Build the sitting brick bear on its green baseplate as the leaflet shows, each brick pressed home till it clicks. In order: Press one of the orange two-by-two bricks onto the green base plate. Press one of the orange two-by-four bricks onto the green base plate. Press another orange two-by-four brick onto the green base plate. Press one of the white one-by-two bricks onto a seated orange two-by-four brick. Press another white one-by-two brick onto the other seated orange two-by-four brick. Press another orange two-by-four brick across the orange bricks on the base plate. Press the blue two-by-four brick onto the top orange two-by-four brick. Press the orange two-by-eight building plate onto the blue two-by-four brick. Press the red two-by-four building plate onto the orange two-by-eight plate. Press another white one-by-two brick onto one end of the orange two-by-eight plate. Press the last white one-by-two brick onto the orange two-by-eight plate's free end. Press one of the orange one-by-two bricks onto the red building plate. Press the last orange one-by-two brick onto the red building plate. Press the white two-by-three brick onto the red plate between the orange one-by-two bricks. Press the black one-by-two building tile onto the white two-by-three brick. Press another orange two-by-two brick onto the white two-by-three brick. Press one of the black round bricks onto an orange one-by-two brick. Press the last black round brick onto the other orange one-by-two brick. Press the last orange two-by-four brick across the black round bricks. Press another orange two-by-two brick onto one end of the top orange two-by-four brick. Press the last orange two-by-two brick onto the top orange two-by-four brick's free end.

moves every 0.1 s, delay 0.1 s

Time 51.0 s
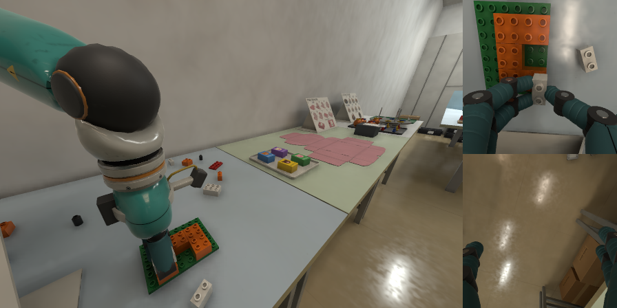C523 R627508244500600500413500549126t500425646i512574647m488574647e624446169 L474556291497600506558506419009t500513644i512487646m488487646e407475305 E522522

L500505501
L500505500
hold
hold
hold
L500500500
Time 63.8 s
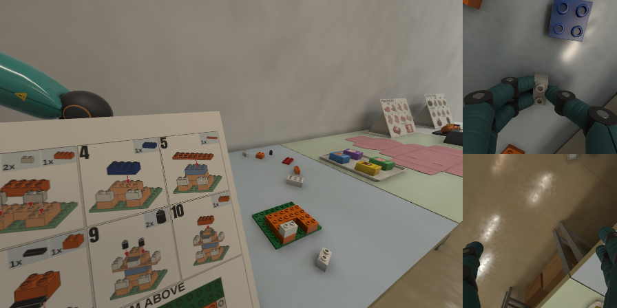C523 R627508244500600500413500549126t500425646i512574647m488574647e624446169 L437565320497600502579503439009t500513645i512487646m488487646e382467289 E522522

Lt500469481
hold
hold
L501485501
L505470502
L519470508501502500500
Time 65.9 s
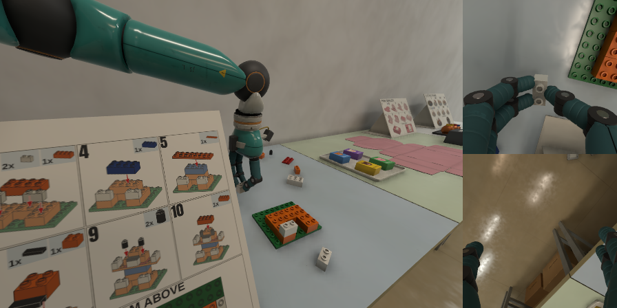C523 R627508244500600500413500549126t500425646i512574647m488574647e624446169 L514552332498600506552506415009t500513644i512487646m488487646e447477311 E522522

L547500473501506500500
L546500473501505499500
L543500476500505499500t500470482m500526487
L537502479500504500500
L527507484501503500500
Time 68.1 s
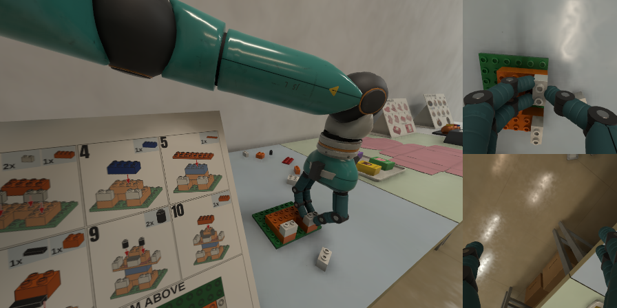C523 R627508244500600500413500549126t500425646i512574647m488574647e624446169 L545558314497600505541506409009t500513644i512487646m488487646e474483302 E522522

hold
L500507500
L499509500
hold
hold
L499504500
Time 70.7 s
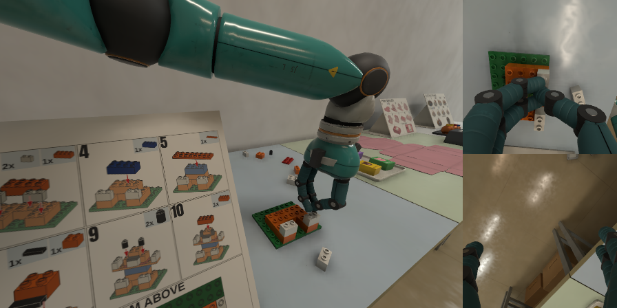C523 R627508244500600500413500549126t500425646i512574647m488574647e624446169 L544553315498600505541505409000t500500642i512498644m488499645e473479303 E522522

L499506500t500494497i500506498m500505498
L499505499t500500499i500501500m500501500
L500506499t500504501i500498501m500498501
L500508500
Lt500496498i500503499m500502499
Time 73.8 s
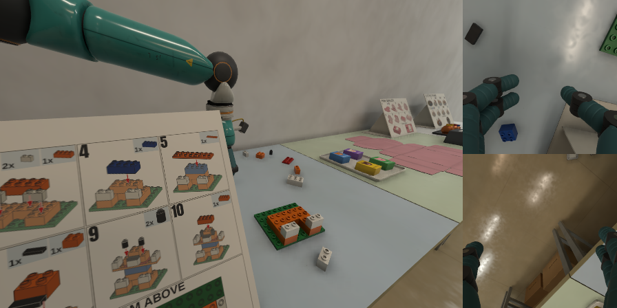C523 R627508244500600500413500549126t500425646i512574647m488574647e624446169 L491548340497600504557505418047t500533646i512469647m488468647e425472310 E522522

L449500523500493500500
L449501521499493500500
L448501517499493500500
L447501507500492500500
L446501497500492500500
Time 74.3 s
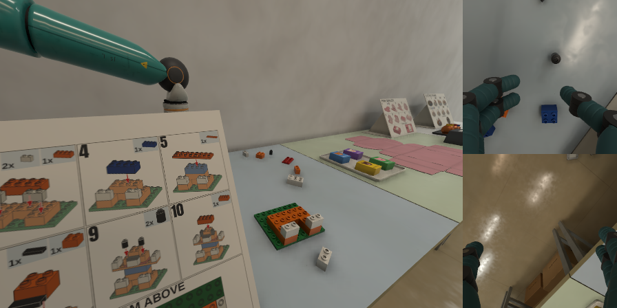C523 R627508244500600500413500549126t500425646i512574647m488574647e624446169 L460548352497600503569504427045t500532646i512470646m488469646e403469304 E522522

L446502491500493500500
L445503490500493500500
L445503490500493500500
L445503490500493500500
L445502489499493500500
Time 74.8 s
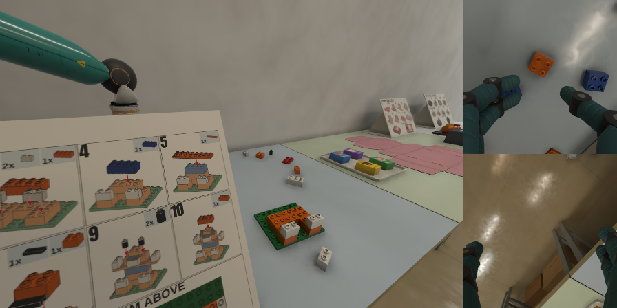C523 R627508244500600500413500549126t500425646i512574647m488574647e624446169 L430549347497600503578504437045t500532646i512470646m488469646e384464291 E522522

L446502489499494500500
L446502490500494500500
L445503490500494501500
L445503490500495501500
L445502490500495500500
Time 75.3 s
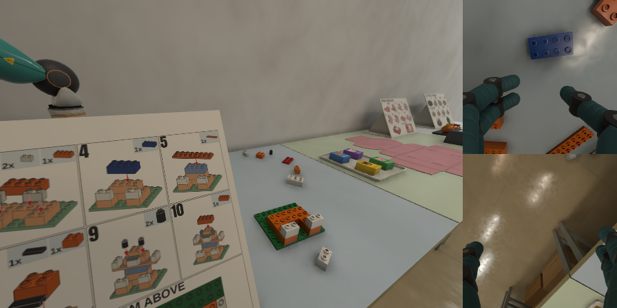C523 R627508244500600500413500549126t500425646i512574647m488574647e624446169 L400550341497600502585504447045t500532646i512470646m488469646e373459278 E522522

L447502490500495500500
L451502491500496500500
L462507493
L476514496500499500500
L489513498
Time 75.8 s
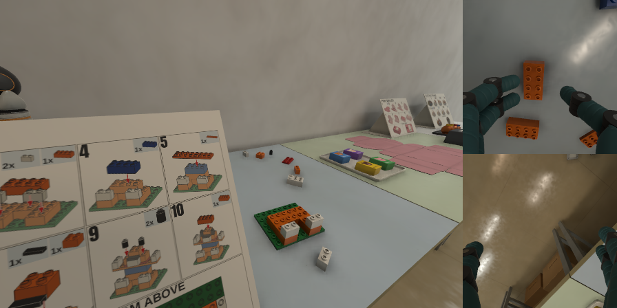C523 R627508244500600500413500549126t500425646i512574647m488574647e624446169 L375553337497600502588503452045t500532646i512470646m488469646e370457272 E522522

L496506499
hold
hold
hold
hold
L501501501
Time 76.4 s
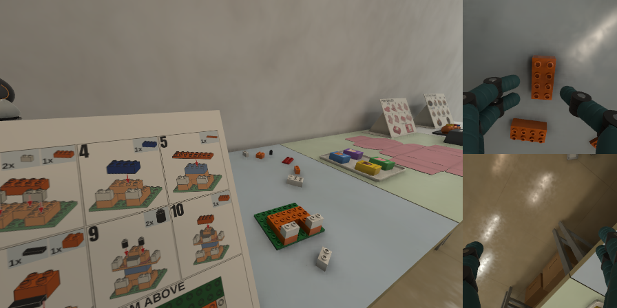C523 R627508244500600500413500549126t500425646i512574647m488574647e624446169 L374556336497600501588503453045t500532646i512470646m488469646e370457273 E522522

hold
hold
L501501500
Re500500499 L502511500e503502505
L502520499
L501521500
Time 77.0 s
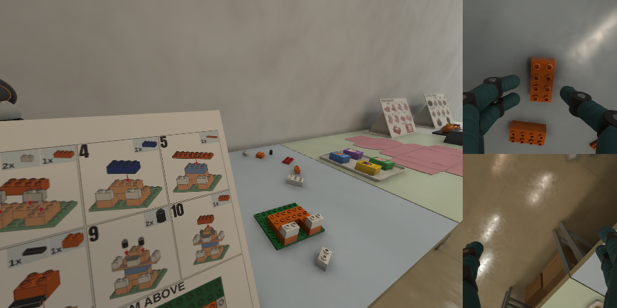C523 R627508244500600500413500549126t500425646i512574647m488574647e624446169 L374558337497600502588503453045t500532646i512470646m488469646e370458274 E522522

L500518499
L500510500
hold
hold
Lt500496500i500504500m500504500
Lt500488500i500511500m500512500
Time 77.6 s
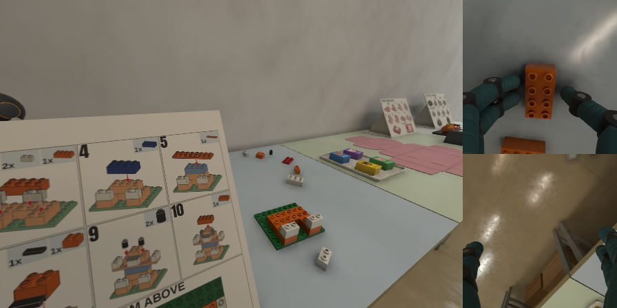C523 R627508244500600500413500549126t500425646i512574647m488574647e624446169 L375565337497600501588503453045t500532646i512470646m488470646e371462276 E522522

Lt500488500i500512500
Lt500489500i500511500m500511500
Lt500492497i500505498m500506498
Lt500479490i500515494m500515494
Lt500468482i500524489m500524489
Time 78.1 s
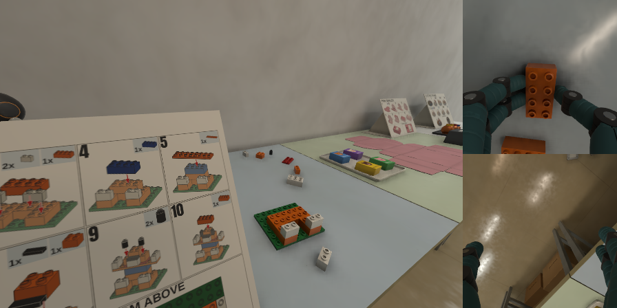C523 R627508244500600500413500549126t500425646i512574647m488574647e624446169 L375565337497600501588503453026t500522645i512478646m488478647e371462276 E522522

Lt500468482i500525489m500525489
Lt500468483i500527489m500527489
hold
hold
L503486500m500527488
L510473500
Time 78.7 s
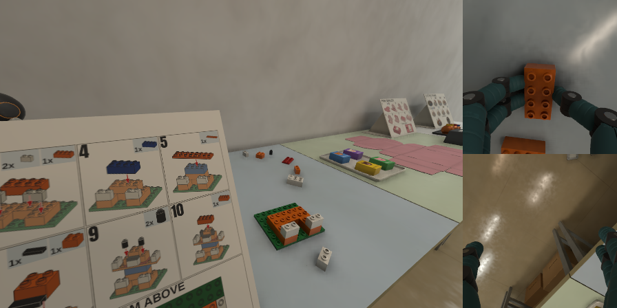C523 R627508244500600500413500549126t500425646i512574647m488574647e624446169 L375565336497600501588503453025t500520644i512478646m488478646e371460275 E522522

L527477500500502500500
L543490500500504500500
L551497501500504500500
L553498501500504500500
L553499501499505500500
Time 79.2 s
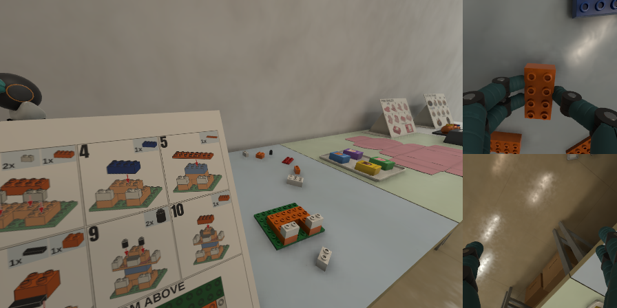C523 R627508244500600500413500549126t500425646i512574647m488574647e624446169 L391557337497600502586504449025t500520644i512478646m488478646e372458276 E522522

L553498501500506500500
L553498500500506500500
L553498501500507500500e517506520
L554499501500507500500
L553498501500507500500
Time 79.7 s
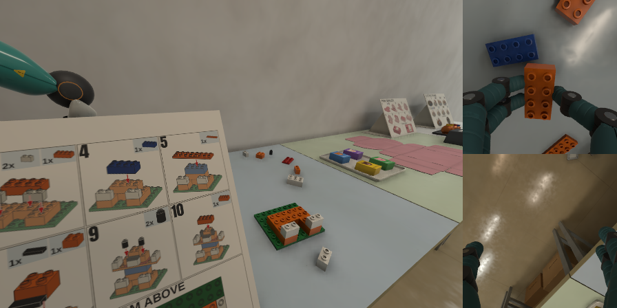C523 R627508244500600500413500549126t500425646i512574647m488574647e624446169 L423555337497600503579504439025t500520644i512478646m488478646e381463288 E522522

L553499500499507500500
L553498501500508499500
L552499501500508500500
L553498500500508500500
L553498500500508500500
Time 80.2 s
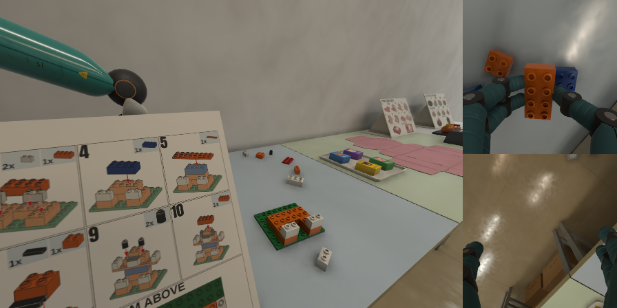C523 R627508244500600500413500549126t500425646i512574647m488574647e624446169 L452555337497600502569504428025t500520644i512478646m488478646e396470300 E522522

L552498501501507500500
L552499501501507500500e540506518
L552499501500508500500
L553498500500508499500
L553498499500507499500
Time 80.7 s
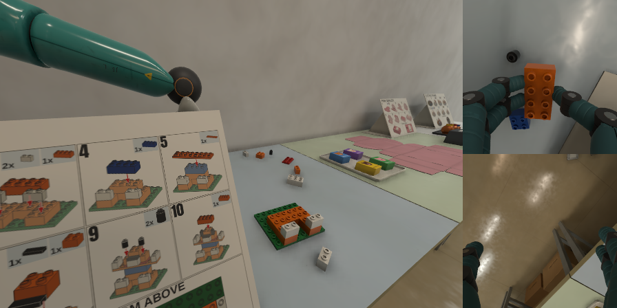C523 R627508244500600500413500549126t500425646i512574647m488574647e624446169 L481554338497600503558504419025t500520644i512478646m488478646e418474309 E522522

L553498498501507500500
L552498496501507500500
L552498492501506500500
L551499488500505500500
L549499482500505500500
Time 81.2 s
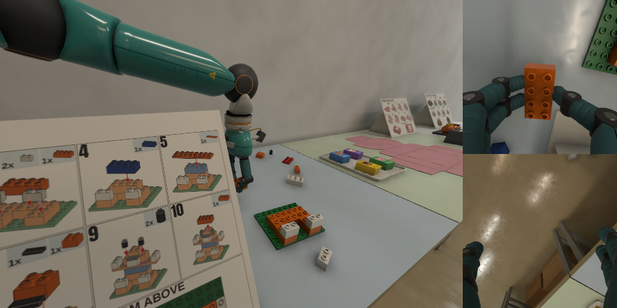C523 R627508244500600500413500549126t500425646i512574647m488574647e624446169 L510553335498600504548505412025t500520644i512478646m488478646e444477311 E522522

L545500477501505500500t500469485i500528488m500528488
L541500475501505499500
L534501476500504499500
L524507481
L514512489500501500500
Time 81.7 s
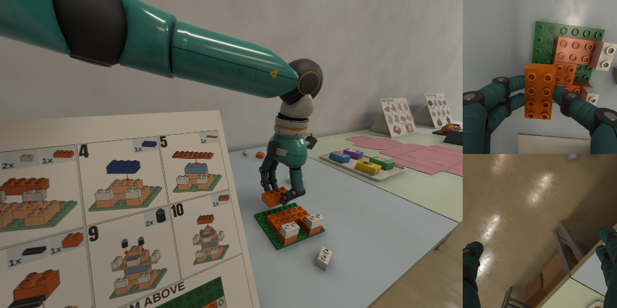C523 R627508244500600500413500549126t500425646i512574647m488574647e624446169 L531553323498600504540505409025t500521645i512478646m488479646e461479308 E522522

L506510495
hold
hold
hold
hold
hold
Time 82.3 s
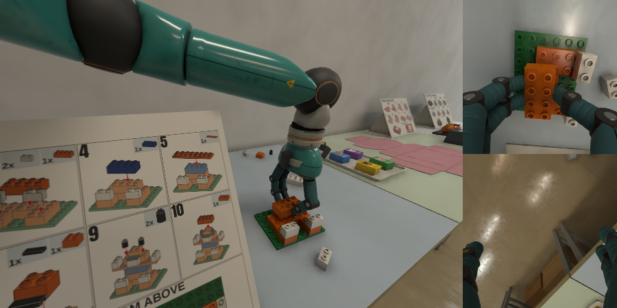C523 R627508244500600500413500549126t500425646i512574647m488574647e624446169 L534556321498600504540505408025t500521645i512478646m488479646e463481307 E522522

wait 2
L501501496500503501500
L503502494501506501500
L503504496
L501505499
hold
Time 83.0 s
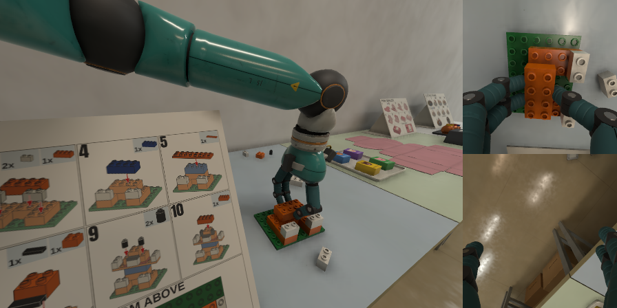C523 R627508244500600500413500549126t500425646i512574647m488574647e624446169 L535558319498600505535506406025t500521645i512478646m488479646e464482306 E522522

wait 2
L500503500
L500505500
L500507500
L499510500
L499512500
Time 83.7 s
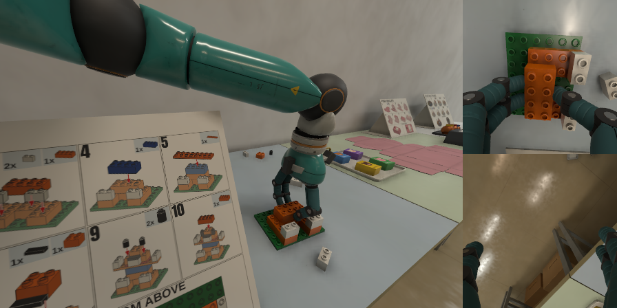C523 R627508244500600500413500549126t500425646i512574647m488574647e625446170 L535558319498600506535506406025t500521645i512479646m488479646e464482306 E522522

L499513500t500468483i500526489m500526489
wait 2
L499512500
L499514501
L499514501499500501500
hold
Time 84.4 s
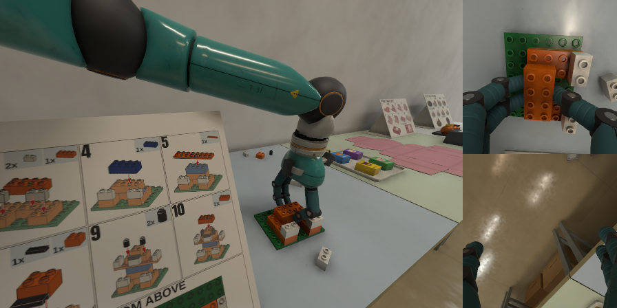C523 R627508244500600500413500549126t500425646i512574647m488574647e625446170 L535559320498600506535506406024t500520644i512478646m488478646e465483306 E522522

hold
L499507500
L499501500t500476489i500520493m500521493
L499501501t500491497i500507498m500507498
Lt500501500i500499500m500499500
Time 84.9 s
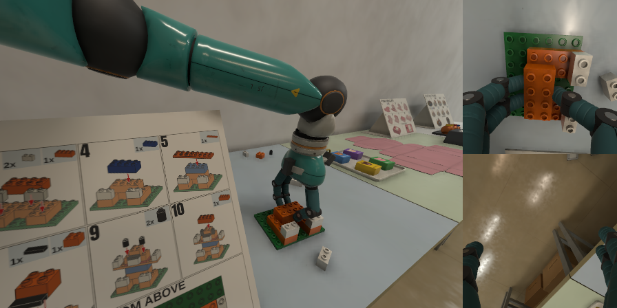C523 R627508244500600500413500549126t500425646i512574647m488574647e624445169 L535559319497600505535506406025t500520644i512478646m488478646e464482306 E522522

Lt500501500i500498500m500498500
Lt500502500i500497500m500497500
L500501500t500503500i500497500m500497500
Lm500497500
Lt500503500
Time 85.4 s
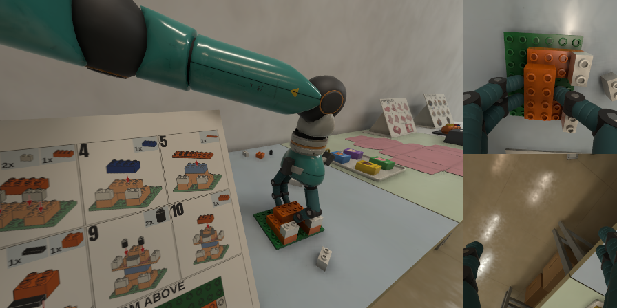C523 R627508244500600500413500549126t500425646i512574647m488574647e624445169 L535559319497600505535506406033t500525644i512474646m488474646e464482306 E522522

L500498500t500503500i500499500
L498486501500499500500i500498500m500499500
L493474503500497500500t500504501i500496501m500497501
L478477510500491500500t500504501
L462488517499484500500
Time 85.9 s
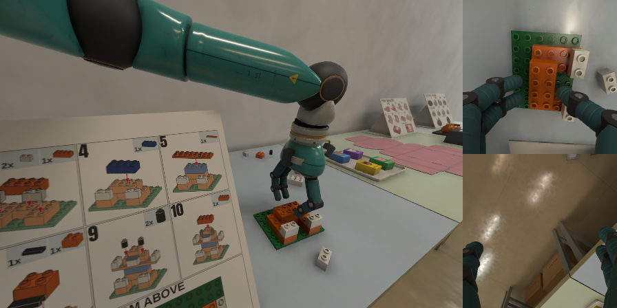C523 R627508244500600500413500549126t500425646i512574647m488574647e624446169 L532551320497600505538506408041t500529645i512471646m488471647e459477308 E522522

L454495522499479500500i500499500m500499500
L452499524500476500500
L452501524500473500500
L453501523499471500500
L452501522499469500500
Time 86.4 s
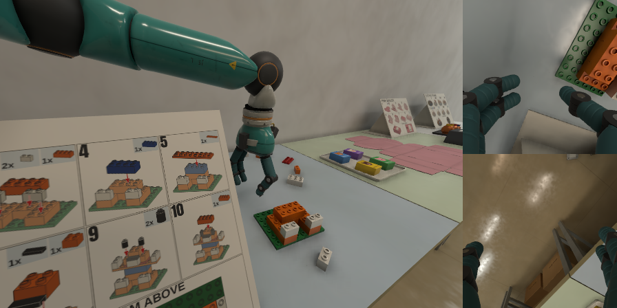C523 R627508244500600500413500549126t500425646i512574647m488574647e624446169 L510549331496600504570505429044t500531645i512470647m488470647e441475311 E522522

L452501521500468500500
L452501519500467500500
L451500518500466500500e466493494
L451500515500467500500
L451500513500467500500
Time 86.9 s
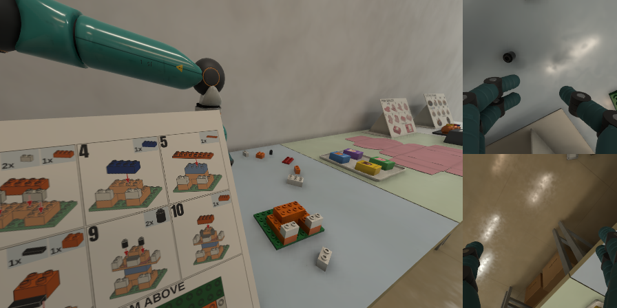C523 R627508244500600500413500549126t500425646i512574647m488574647e624446169 L481549343496600500599504489044t500531645i512470647m488470647e417473308 E522522

L450502511500467500500
L450500510500466500500
L449500507500467500500
L448500505500468500500
L447500504500469501500
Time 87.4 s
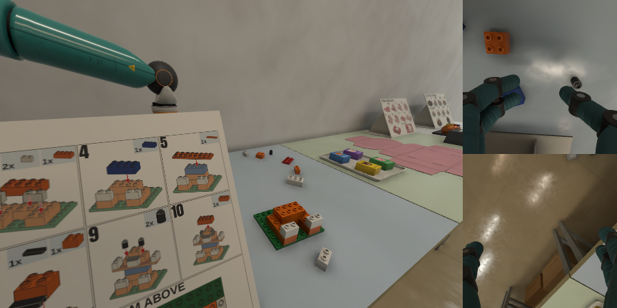C523 R627508244500600500413500549126t500425646i512574647m488574647e624446169 L453549348497600498587503550044t500531645i512470647m488470647e399470301 E522522

L446500503500470501500
L447501503500473500500
L447501503500475500500
L451503503500480500500
L458506502501484500500
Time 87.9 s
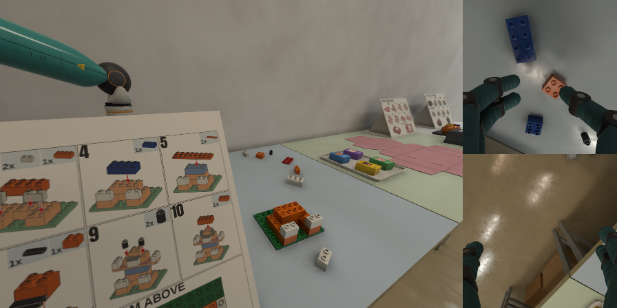C523 R627508244500600500413500549126t500425646i512574647m488574647e624446169 L427550350498600497554504584044t500531645i512470647m488470647e388467294 E522522

L472513501501489501500
L486517501500494501500e500503500
L495513501
hold
L500500500500500500500
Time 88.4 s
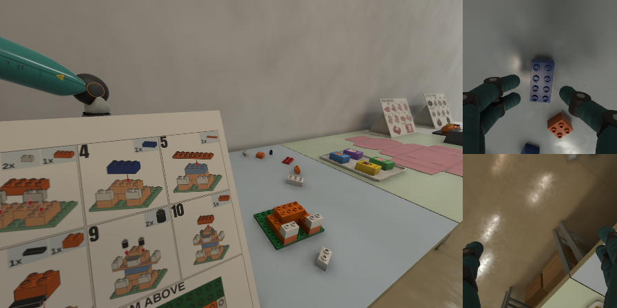C523 R627508244500600500413500549126t500425646i512574647m488574647e624446169 L414556351498600497538504593044t500531645i512470647m488470647e384468291 E522522

hold
L501502499
L503511499500501500500
L505520499
L503521499
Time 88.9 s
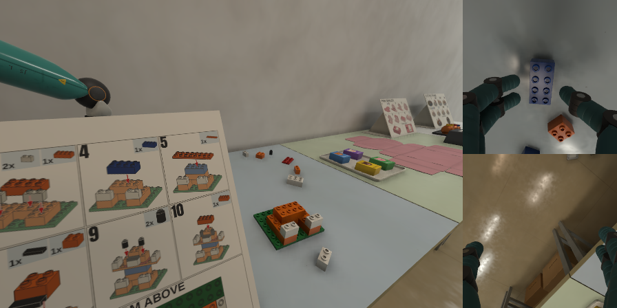C523 R627508244500600500413500549126t500425646i512574647m488574647e624446169 L414559351499600497538504592044t500531645i512470647m488470647e385469291 E522522

L501517500
L500510500
hold
hold
Lt500496500i500504500m500505500
Lt500488500i500512500m500513500
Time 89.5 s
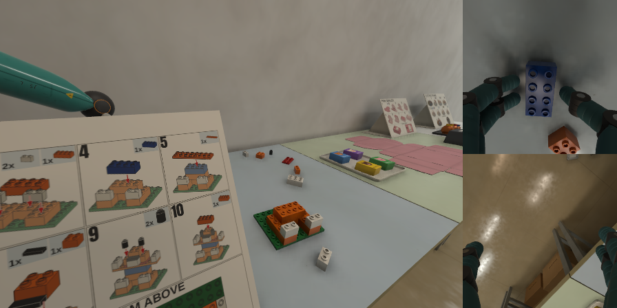C523 R627508244500600500413500549126t500425646i512574647m488574647e624446169 L415565351499600497538504592044t500531645i512470647m488470647e386473293 E522522

Lt500488500i500512500
Lm500504500
Lt500492497i500506498m500507497
Lt500479490i500516493m500517492
Lt500468482i500525488m500527488
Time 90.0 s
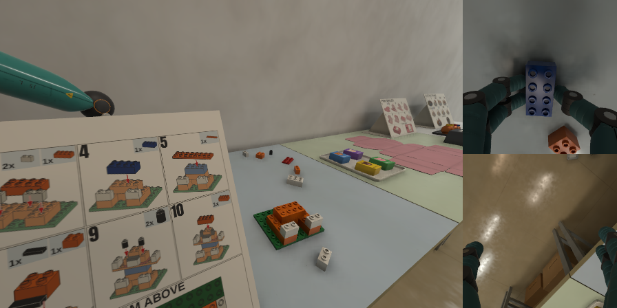C523 R627508244500600500413500549126t500425646i512574647m488574647e624446169 L415565351499600497538504592027t500522646i512478647m488479647e386473293 E522522

Lt500468483
Lt500468483i500526489m500527489
hold
hold
L504485500
L511472499500499500500
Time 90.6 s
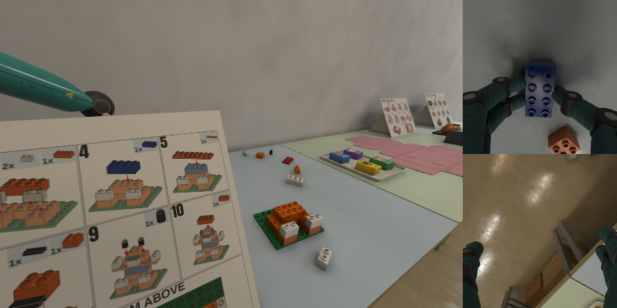C523 R627508244500600500413500549126t500425646i512574647m488574647e624446169 L415564350499600496538504592025t500521645i512479646m488479646e386472292 E522522

L529474499500497500500
L546485497500495500500
L555490498500493501500
L556491498500491501500
L556492497500491500500
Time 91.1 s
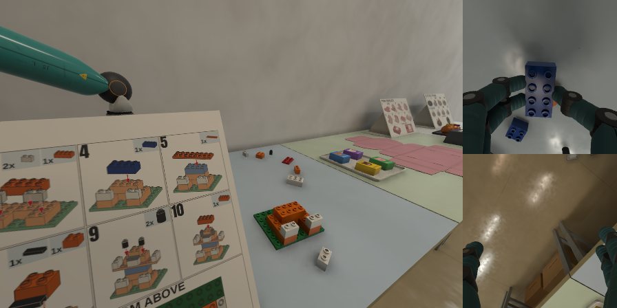C523 R627508244500600500413500549126t500425646i512574647m488574647e624446169 L436553349498600497530503595025t500521645i512479646m488479646e393470298 E522522

L555492496500490500500e530501518
L555492496500489501500
L555493494499489501500
L555494492500489500500
L555495489500488500500
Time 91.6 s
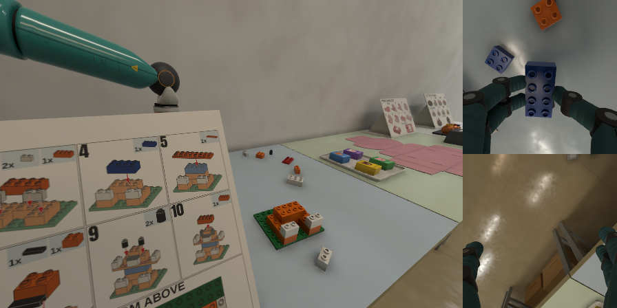C523 R627508244500600500413500549126t500425646i512574647m488574647e624446169 L466549347498600496510504599025t500521645i512479646m488479646e411472307 E522522

L554495487500488500500
L553496485500489501500
L553498482500489501500
L552499479500489500500
L551499478500489500500
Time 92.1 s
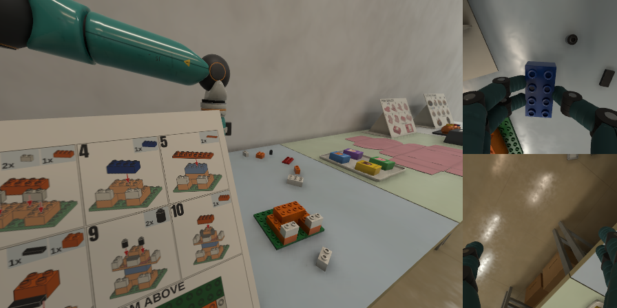C523 R627508244500600500413500549126t500425646i512574647m488574647e624446169 L495547338497600495489504599025t500521645i512479646m488479646e432474311 E522522

L550499477500490500500
L550500475500491500500
L549500476500491500500e544500495
L547501477500492500500e543500493
L542501480500494500500
